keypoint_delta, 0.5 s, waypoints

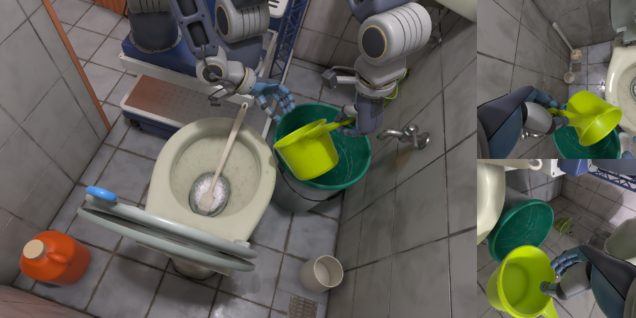R 169 605 463, 64 42 -64, 63 19 75, 29, tips 13 19 105, 18 60 105, 3 60 105, -10 60 102. L 263 493 359, -19 89 40, -53 -44 73, 4, tips 12 -31 104, 17 -47 105, 4 -48 105, -11 -40 102. Camera 1165, 9 88 47, 100 -10 0

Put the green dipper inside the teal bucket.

R500500500498499497503501503t500499500i500501500m500500500r500499500 L550588539535486533519486537t503470485i499519490m500512494r500501500
